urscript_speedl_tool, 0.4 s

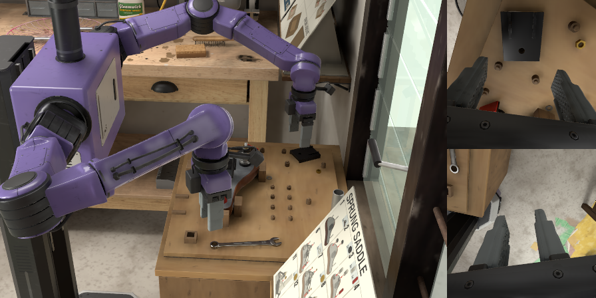R -19 756 954, 0 100 0, 36 0 -93, 34. L 225 901 1521, -1 100 0, 25 0 -97, 80. Base. Camera 1793, 0 53 85, 100 -1 0

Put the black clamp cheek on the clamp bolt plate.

speedl(in_tool([0.000, 0.000, 0.000, 0.00, 0.00, 0.00]), a=5) # right
rq_move(164) # right
speedl(in_tool([0.021, 0.002, 0.015, -0.01, 0.00, -0.17]), a=5) # left
rq_move(37) # left
set_base([0.000, 0.000, 0.000])
